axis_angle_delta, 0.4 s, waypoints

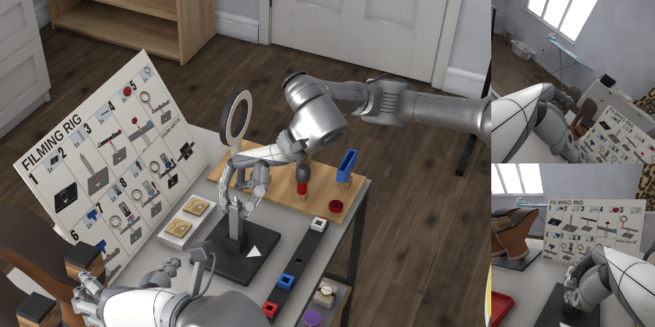R 604 -21 116, 9 55 -83, 99 -14 2, 15, tips 16 35 134, 25 66 135, 6 66 135, -11 46 60. L 617 348 330, 45 -78 -43, -83 -54 12, 104, tips 9 10 133, 25 -112 135, 6 -113 135, -11 -113 131. Base. Camera 249 893 1072, 26 -71 -65, -94 -34 0

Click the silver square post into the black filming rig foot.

right position: 0.0 0.0 -0.4; gripper: 0.0; thumb: -0.1 1.9 -0.6; index: -0.2 -0.9 -0.3; middle: 0.0 -1.0 -0.4; ring: 0.0 0.0 0.0
left position: 0.0 0.0 0.0; rotation: 0.33 -0.34 -0.88 0.1; thumb: 0.0 0.0 0.0; middle: 0.0 0.0 0.0
base: 0.0 0.0 0.0
